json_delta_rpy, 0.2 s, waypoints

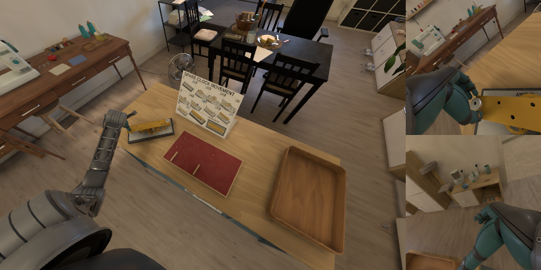R 255 -554 293, 78 25 -57, 9 -95 -29, 96, tips 15 -12 123, 21 106 124, 4 106 125, -13 107 122. L 324 700 92, 1 -1 -100, -9 -100 0, 32, tips 15 -23 124, 24 -70 125, 6 -71 125, -10 -41 66. Base. Head 36 59. Camera 215 40 786, 42 31 -85, 59 -81 0

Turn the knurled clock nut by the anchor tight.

{"right": {"position": {"x": 0.0, "y": 0.4, "z": -0.1}, "rotation": {"roll": 0.0, "pitch": 0.0, "yaw": 0.1}}, "left": {"position": {"x": 1.6, "y": 1.2, "z": 0.0}, "rotation": {"roll": 0.1, "pitch": 0.3, "yaw": 51.5}, "grip": 0.34, "thumb": {"thumb_x": 0.3, "thumb_y": -1.0, "thumb_z": 0.0}, "index": {"index_x": 0.0, "index_y": -0.1, "index_z": 0.0}, "middle": {"middle_x": 0.0, "middle_y": -0.1, "middle_z": 0.0}, "ring": {"ring_x": 0.0, "ring_y": 0.0, "ring_z": 0.1}}, "head": {"pan": -0.1, "tilt": 0.0}}
